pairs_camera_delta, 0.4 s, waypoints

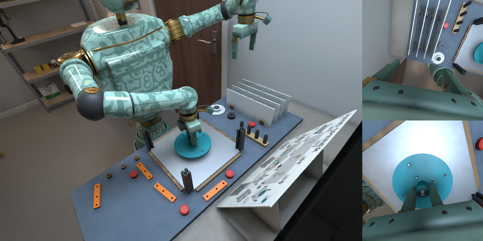R 45 78 774, 13 75 65, 38 56 -73, 31. L 282 -313 836, 13 75 65, -78 48 -40, 110. Base. Camera 1452, -13 -75 -65

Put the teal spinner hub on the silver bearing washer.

R: position x=+0 y=+0 z=+1 grip=+10 | L: position x=+0 y=+0 z=+0 | base forward=+0 left=+0 turn_left=+0.0
